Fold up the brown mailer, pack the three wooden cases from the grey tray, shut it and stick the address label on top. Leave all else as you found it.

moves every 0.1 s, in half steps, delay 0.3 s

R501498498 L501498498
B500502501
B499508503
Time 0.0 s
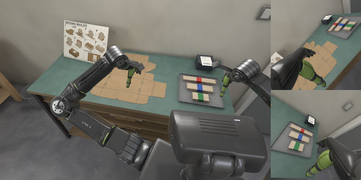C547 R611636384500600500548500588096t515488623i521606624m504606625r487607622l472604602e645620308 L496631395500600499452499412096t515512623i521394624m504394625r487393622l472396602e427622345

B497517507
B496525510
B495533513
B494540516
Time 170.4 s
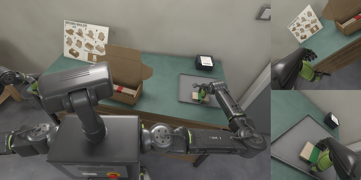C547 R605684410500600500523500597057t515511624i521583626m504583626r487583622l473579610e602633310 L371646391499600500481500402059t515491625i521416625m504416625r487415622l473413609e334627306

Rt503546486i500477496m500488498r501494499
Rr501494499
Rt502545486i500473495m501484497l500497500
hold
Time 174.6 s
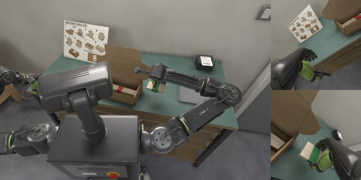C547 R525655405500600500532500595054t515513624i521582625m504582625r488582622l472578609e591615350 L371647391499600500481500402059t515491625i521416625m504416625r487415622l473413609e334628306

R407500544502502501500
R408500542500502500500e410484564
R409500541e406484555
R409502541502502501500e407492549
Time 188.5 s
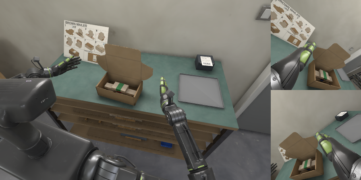C547 R518638385423525559561502579029t555604574i527643597m504653602r483644597l461620588e555643265 L412637425597524494494498400029t556396574i527357597m504347602r482355597l460378585e305637357

R505484599491492509500 L563484578488508501500
R505482604492490507500 L566484582487508502500
R502482605493490505500 L567484580488508501500
R505486604495490506500 L568488581491510500500
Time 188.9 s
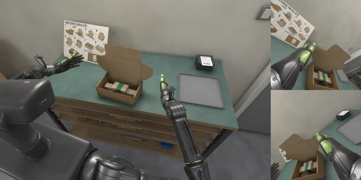C547 R518636396421523556559507580029t555604574i527643597m504653602r483644597l461620588e553657284 L419635433597524490491493401029t556396574i527357597m504347602r482355597l460378585e317651371

R505490604495490504500 L568492583493510501500
R507492603496490503500 L567492580495510502500
R505492573496492503500 L546496555497506501500
R501496528 L518498523
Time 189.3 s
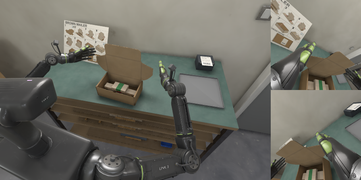C547 R518633419415522547551515585029t555604574i527643597m504653602r483644597l461621588e547659312 L434632451595523478482485403029t556396574i527357597m504347602r482355597l460378585e341655389

hold
L496494495500498500500
hold
hold
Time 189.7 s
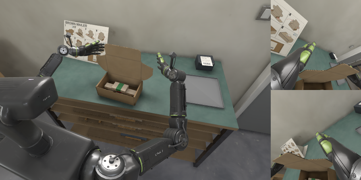C547 R518633432412522542546518587029t555604574i527643597m504653602r483644597l461621588e542656323 L442632461593523473477483404029t556396574i527357597m504347602r482355597l460378585e351654394

L500500500
R492498498 L504498493
R467498499500498500500 L522498475500502500500
R445498496500496500500 L537498459500504500500
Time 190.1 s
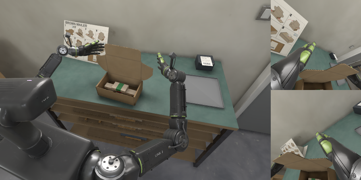C547 R519632432412522543547517587029t555604574i527643597m504653602r483644597l461621588e542656323 L442632460594523474478483404029t556396574i527357597m504347602r482355597l460378585e351653394

R440500489500498500500 L538498450
R448500479500506500500 L526498446500496500500e481504493
R455498465501516498500e518504466 L510496442500484500500e462498487
R458498460501524498500 L502496440500476500500e458498485
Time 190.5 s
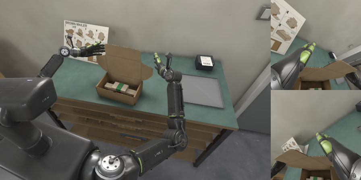C547 R510632431412522541545517587029t555604574i527643597m504653602r483644597l461621588e542658323 L448632455593523472476483404029t556396574i527357597m504347602r482355597l460378585e351655393

R456498468500530500500l500502497 L512496443501472498500
R452498484499534502500 L525498452501468498500
R445498501501536503500l500502496 L541498460499466497500
R452502511502536501500 L545500474497466496500
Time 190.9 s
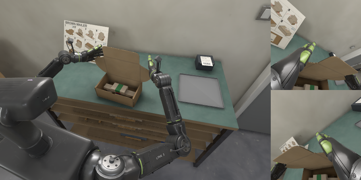C547 R502633424419524554558517580029t555604574i527643597m504653602r483644597l460621587e545659315 L450632444596525487491483402029t556396574i527357597m504347602r482355597l460377585e343655390

R457502518502536501500l499502495 L545500483497464496500e570516516
R457500523501536503500l499502495 L548498486498464499500
R456498529501532503500 L552498491499468497500
R459498531502524501500 L550498495499476497500
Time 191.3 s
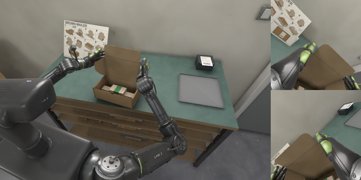C547 R494632424434523571575516564029t555604574i527643597m504653602r483644597l461621587e541662321 L456632438597524509513483402029t556396574i527357597m504347602r482355597l460377585e350658392

R476500519500514500500 L529498497500488500500
Rr500501500l500499500 Lr500500499l500501502
Rr500501500l500499502 L510498494m501501501r500501501
Rr500500501 L510498494499502497500r500502502l500503504
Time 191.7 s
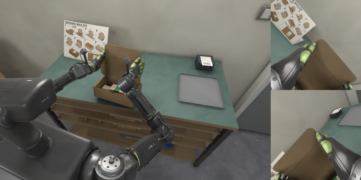C547 R486632430452523585588517545030t555604574i527645595m504653602r483645597l459624581e529664334 L466632438592523532536483408029t556396574i527357597m504347602r482354597l460375582e367660395

Ri499497503m500500501r500498503l501498503 Lm501502502
Ri499497504r500498503l501498503 Lm501502502r500503503
Ri498497504m500499502l501498504 Lm501502502
Rl501498504 Lr500502503l501504506
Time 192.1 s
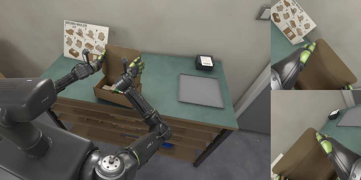C547 R486632431455523586589516543031t555604574i528645595m504654601r482648594l459625580e528663336 L466632438591524534538484409030t556396574i527357597m504346601r482354595l460374581e369659395

R486506493504496500500r500497504 L506504485504502497500m501502502l501505506
R479516476513494498500i498497503r500497504l501498503e508524477 L500514466510502494500m501502503r500503504l501506507
R475524462518494496500i498497503r499496504l501497504e510536464 L496520451515502492500e481534485
R471530456519496494500r499496504l501497504e505544460 L493526444518504491500i500501501l500507508e474538480
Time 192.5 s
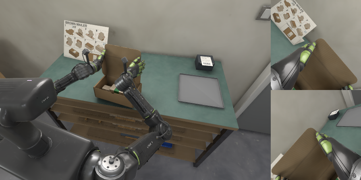C547 R486632431455523586589516542030t555604574i527644596m504654601r482648595l460625583e528664335 L466632438591524534538484409029t556396574i527357597m504347602r482354596l460374581e368660395

R470536457522496493500m499499501l500496505 L495532445520504488500i499501501m499502502l499508508e474546473
R471538460524494492500t502499500i497497504r499497502 L495536448522504489500i498501502l498508508e475550469
R473540461525494491500t502499501r499498501 L495540448523504490500i497500501m498502502e475552466
R474546464526496489500t502499501i496496505m499499501l498497503 L497546449526504489500i496501502m498501501l497507508e471556460
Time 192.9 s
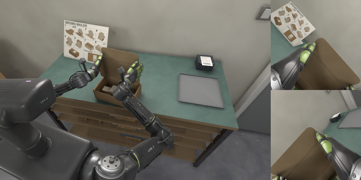C547 R483634422456515588590505544030t556604574i528644596m505654602r482644598l461624584e531669329 L463634430591516537539495408029t556396574i528357596m506346602r483355597l462375583e364665393

R476548465524494488500r500498501 L497550453525508491500i495503504m498501501r499502503l498507507e468548458
R479550467519490485500t498500501i493494507r501501500 L495552457522512496500e460542455
R484552469514486482500t497501501 L493552462520514501500i494504506r499502502l499507506e458542451
R489554469512484481500t496501501i492493508 L491552466520516506500i494505506r499502502l499505504e453540446
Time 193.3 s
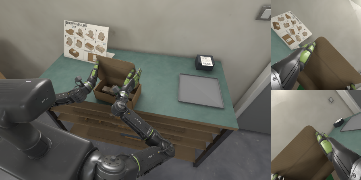C547 R479641411456500590589483543031t559603574i530646594m504653603r481642600l461622586e531682314 L459641419592501540539518410030t556396574i530353593m505347603r483356598l460377586e354676384

R492554471507484481500m501500500r500502498 L489552469519516507500i494505507r499502502l500503503e454532445
R494552472506486480500t495501501i493493509e503514434 L490550472519514507500i496506507m501499499l501502502e455518452
R498554474504488479500i494492509m501501499l500501499e490524432 L489552474518514509500i498507508e454504463
R500554475503488481500t496501501l500502498e489520434 L485552476518514514500i499508509m501498498l501501501
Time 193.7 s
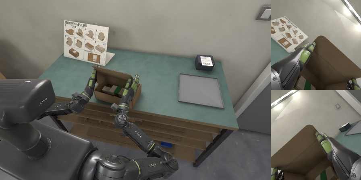C547 R477649403451495587583466545031t558603574i528645594m503653603r482643599l459621587e534684303 L455649412594497534533534412030t556396574i526353592m503348603r482356599l459382590e346682375

R508542472497486489500t496501501i496493508e498506438 L477540484509514514500m500499499r501500499l501500500e451488472
R523518469487488500500i497493508e515486440 L462514491491512509500i500506507r501500498l501496497e445480471
R536498465479488509500i498494507l501500499e528470442 L449494498480512508500i500505506r501499497l500495495e440468473
R542486463478490511500t501500499i500496504e532456442 L445486501478512507500i501503503r500497496l500496495e436456476
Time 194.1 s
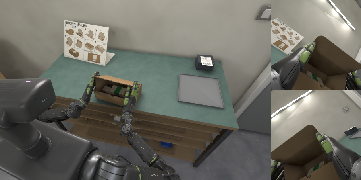C547 R478660395443499582571449549030t556603575i525644597m504653602r482644598l459622586e534687285 L450660406597500525521550416029t555396575i524356596m504347602r481358601l460383591e333683365

R532488469484492510500t503500499i503501499e526460455 L457488500482508504500i502498498l500498497e451462481
R515494485i504504496 L480492499i502496496
R505500498 Li502495494
Ri502503496 Lr500496496
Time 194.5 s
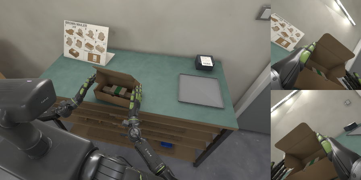C547 R484660388436506577569459560026t553604575i522637604m504654602r482644598l460622586e539682276 L441660404598507517513541410027t556396574i524362603m504347602r483359603l460379587e323677360

Li500500499
Ri501500499 Li500501500
R499500497499502497500i501503496 L499498502i500501500r500497496
R496512487498506486500e493506487 L500492513490498502500i500497496e501492512
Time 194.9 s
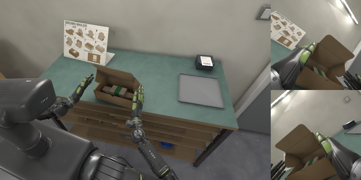C547 R486660386435507576569463562028t556604574i526641600m504654602r482644598l460622585e541679273 L438659404598508515511537408028t556396574i527358599m504347602r482359602l460377585e320675359

R491526475500510473500e483514473 L500484525482498504500i501495494e503482524
R486536470499512468500e484512469 L501480528478498507500e503470533
R484536469499512468500e489506474 L502480526477496506500
R484534469500512466500i500503496 L501480528477496506500i500497496
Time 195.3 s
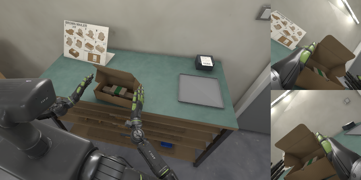C547 R486661385437510577568460561028t556604574i526640602m504654602r482644598l460622585e540680272 L438658405598509516512535407027t556396574i526362603m504347602r483357600l460377585e321674360

R484534474497514467500 L501480528476496508500i500501500
R478534486495516470500 L501482528477496509500
R470534498492518471500 L500482530478496507500i500497496
R465532502489520474500 L501482532478498507500
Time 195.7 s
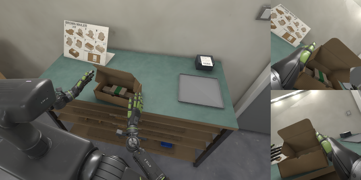C547 R483669379449524583561443555028t556604574i527640601m504654602r482644598l460622585e537682266 L438655411598515516513518403028t556396574i527359600m504347602r483357600l460377585e321667367

R466530500486520475500 L501484532478500507500
R467528499484520474500 L502490539481508506500
R468526497482518475500e449540528 L501494546482514504500
R470526493481516476500e452536527 L499494549484516505500
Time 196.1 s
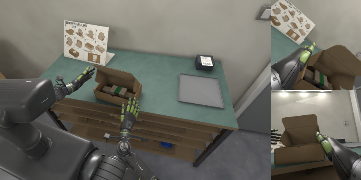C547 R477678377471540587555432549028t556604574i526640601m504654602r482644598l460622585e527692269 L438651419596524514514500401027t556396574i526360601m504347602r483357600l460377585e323658375

R469524491479514476500e449534525 L500494552484518505500
R471522487476512476500 L502494553484518505500
R472518485474510477500 L502494553486516506500
R469516491472504481500 L501498541490518506500
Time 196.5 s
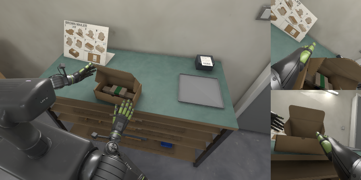C547 R472684376489553584549429551028t556604574i526640601m504654602r482644598l460622585e519699273 L438650427596528502506488401028t556396574i526360601m504347602r483357600l460377585e323652378

R466516496472500481500 L499500533494520503500
R462516503473498479500 L499502524497520501500
R458516512474496480500e448516552 L498502517499522502500
R457520530481498481500e456508567 L498504517501522503500
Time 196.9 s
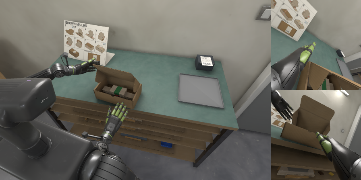C547 R464690373507570571540433563028t556604574i526640601m504654602r482644598l460622585e504707279 L438649438594531483490477403028t556396574i526360601m504347602r483357600l460377585e327645383

R463522546487502482500e461502570 L500504518502524501500
R484514548492502489500e479498552 L500504518500524500500
R507502542e499496533 L500504518500524500500
R518498539e509494525 L500504518502524501500
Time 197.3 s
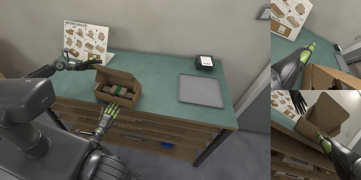C547 R456694376517579560530438573028t556604574i526640601m504654602r482644598l460622585e496709289 L437649441590531469476476406028t556396574i526360601m504347602r483357600l460377585e330647385

R518494534502500501500 L501504519502522501500
R511468510510500498500 L501502521500522500500
R502440488519500494500 L504504518499524502500
R502420488522500493500 L521512502505528503500
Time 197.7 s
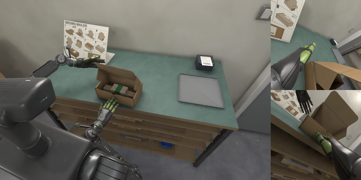C547 R456696386521580556528440575028t556604574i526640601m505654602r482644598l460622585e493708298 L436650444583531452458476412028t556396574i526360601m504347602r483357600l460377585e338650389

R506412501520500492500e501492537 L543520486511530506500
R510410512517500493500e500488552 L552526482511530508500
R510410516517498493500e495484554 L553526480511532508500
R509410518516500495500e491482556 L551526479512532506500
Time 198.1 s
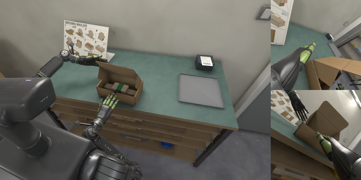C547 R457684387524572565526431568028t556604574i526640601m505654602r482644598l460622585e493707300 L438652447572532438442477422028t556396574i526360601m504347602r483357600l460377585e350650394

R508410520516500495500e489478560 L552524478512530506500
R507410522514500494500e490474562 L551518475511528506500
R508410524514500494500e490468562 L551514470506524505500
R507412531512500495500e492460568 L552508464501518503500
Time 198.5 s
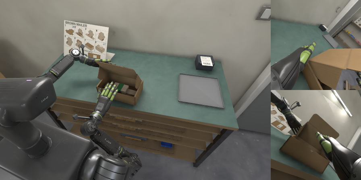C547 R459665391527562574522422558028t556604574i526640601m505654602r482644598l460622585e492704312 L448659443553541426426480436028t556396574i526360601m504347602r483357600l460377585e367648399

R505422534e508446576 L548500464497512501500
R502450522e514458555 L528498476
hold
hold
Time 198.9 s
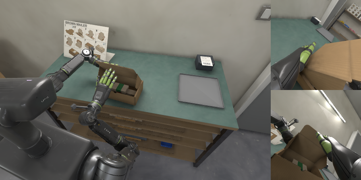C547 R460645397529554579519416550028t556604574i526640601m505654602r482644598l460622585e489697327 L459662437537546419416480450028t556396574i526360601m504347602r483357600l460377585e382645399

L501496498500500500500
L501498498
L502498496
hold
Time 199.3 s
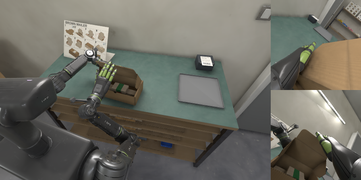C547 R460639400529553579518415550028t556604574i526640601m505654602r482645598l460622585e491691334 L462662435535545418415479452028t556396574i526360601m504347602r483357600l460377585e384645399

hold
hold
R502498496
R501496494 L500496496
hold
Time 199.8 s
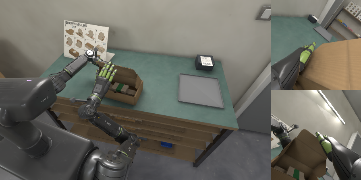C547 R460639400529553580518415550028t556604574i526640601m505654602r482645598l460622585e491691334 L463662435535545418415479452028t556396574i526360601m504347602r483357600l460377585e385645399

hold
R501498498
hold
R508498511 L502500488497506501500
R516498533 L503500468493514501500
R522496548 L505498464493516501500
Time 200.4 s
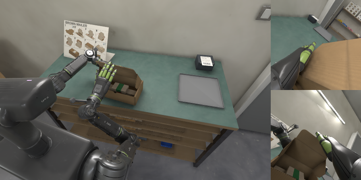C547 R460639400529553580518415550028t556604574i526640601m505654602r482645598l460622585e491691334 L463662434535545418415479452028t556396574i526360601m504347602r483357600l460377585e384645399

R524492553e528480515 L501498480
R517500536503498499500e542478511
R504520502504498500500e537496490
R495534479505500498500e521516473
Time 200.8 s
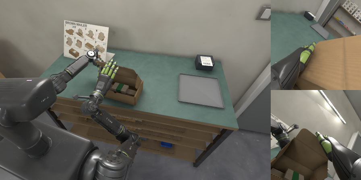C547 R463638406529553579518415550028t556604574i526640601m505654602r482645598l460622585e492690335 L463662430529542414411477460028t556396574i526360601m504347602r483357600l460377585e387646399

R492540476505500498500i500502496e511526465
R497544485511500497500i500502497e515528458
R500550496520502492500l500499501e528526451
R502544501520500492500i501500498l500499501e525520457
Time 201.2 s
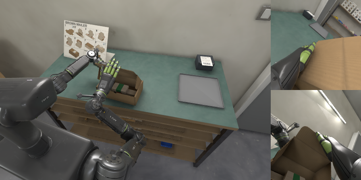C547 R464642409529550582517413547029t556604574i526642599m505654602r482645598l460623585e500690332 L463662429528542413411477460028t556396574i526360601m504347602r483357600l460377585e386646399

R501526503509500496500i501497502l500498503 Lr500498497l500500501
Ri502497502 L502500496
Ri502497502 Lr500498497
Ri502499499l500499502 Lr500498496l500502502
